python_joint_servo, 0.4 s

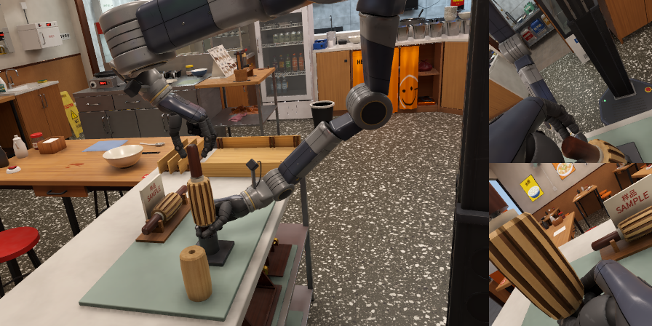R joints 17 13 -44 36 142 -37 -67, 482 22 82, 8 94 -34, 100 -9 0, 0, tips 17 35 123, 17 53 124, 6 45 63, -10 43 56, -22 42 51. L joints 1 77 -93 40 115 -95 -118, 479 1 288, 1 2 -100, 91 40 1, 34, tips 15 -22 125, 25 -71 125, 6 -70 125, -10 -41 59, -22 -41 53. Torso joints 807. Base. Camera -44 722 581, 45 -82 -36, -89 -44 -12
right.servo_j([0.298, 0.233, -0.766, 0.632, 2.478, -0.646, -1.167])
right.gripper.move(0.000)
right.move_thumb(0.017, 0.035, 0.123)
right.move_index(0.017, 0.053, 0.124)
right.move_middle(0.006, 0.045, 0.063)
right.move_ring(-0.010, 0.043, 0.056)
right.move_little(-0.022, 0.042, 0.051)
left.servo_j([0.011, 1.337, -1.623, 0.691, 2.013, -1.666, -2.056])
left.gripper.move(0.034)
left.move_thumb(0.015, -0.022, 0.125)
left.move_index(0.025, -0.071, 0.125)
left.move_middle(0.006, -0.070, 0.125)
left.move_ring(-0.010, -0.041, 0.059)
left.move_little(-0.022, -0.041, 0.053)
torso.move(0.807)
base.move(0.000, 0.000, 0.000)

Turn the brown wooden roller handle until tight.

right.servo_j([0.303, 0.238, -0.766, 0.628, 2.476, -0.650, -1.164])
right.move_thumb(0.018, 0.048, 0.118)
right.move_index(0.018, 0.043, 0.120)
right.move_ring(-0.010, 0.044, 0.055)
right.move_little(-0.021, 0.041, 0.051)
left.servo_j([0.386, 1.313, -1.682, 1.229, 1.919, -1.063, -1.134])
left.gripper.move(0.036)
left.move_thumb(0.015, -0.021, 0.125)
left.move_index(0.024, -0.072, 0.125)
left.move_middle(0.006, -0.071, 0.125)
left.move_ring(-0.010, -0.041, 0.064)
left.move_little(-0.021, -0.039, 0.058)
